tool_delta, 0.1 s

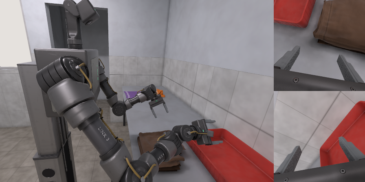R 420 383 572, 95 13 30, 12 71 -69, 90. L 210 468 909, 43 81 -39, -90 37 -23, 90. Base. Camera 638, 1 30 95, 100 -4 0

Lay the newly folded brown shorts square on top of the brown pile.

R453451499536470489500 L500500500 B500500500
